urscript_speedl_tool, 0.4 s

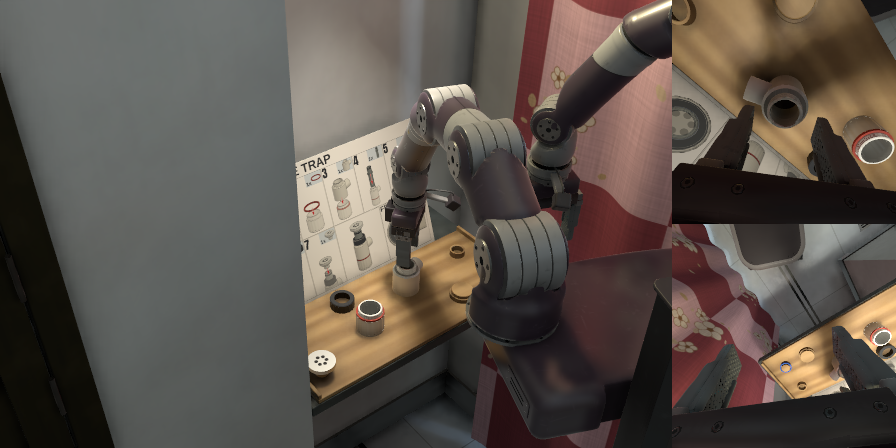R 322 850 1073, 0 100 0, -98 0 -21, 94. L 123 1068 1304, 0 100 1, -31 1 -95, 60. Base. Camera 1182, -2 61 80, 100 2 0

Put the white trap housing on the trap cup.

speedl(in_tool([0.001, 0.000, 0.000, 0.00, 0.00, 0.00]), a=5) # right
rq_move(0) # right
speedl(in_tool([0.001, 0.001, 0.051, 0.00, 0.00, 0.00]), a=5) # left
rq_move(93) # left
set_base([0.000, 0.000, 0.000])
